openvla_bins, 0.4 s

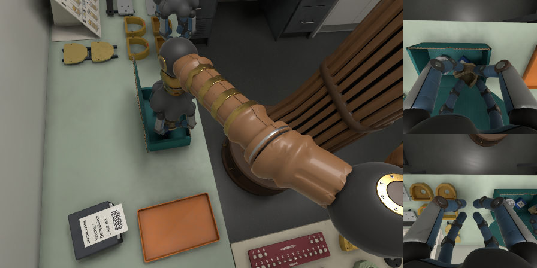R -89 -342 785, -12 39 91, -53 75 -40, 29, tips 0 -25 179, 24 0 178, 0 24 179, -25 0 179. L -96 -46 737, -17 40 90, 84 54 -8, 39, tips 0 26 175, 35 1 178, 0 -33 178, -33 2 178. Base. Camera 1624, 12 -39 -91

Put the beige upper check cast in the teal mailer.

128 128 128 128 128 128 38 128 128 128 128 128 128 128 128 128 128 128 128 125 120 131 128 128 130 31 128 128 128 128 128 128 128 128 128 128 128 128 128 128 128
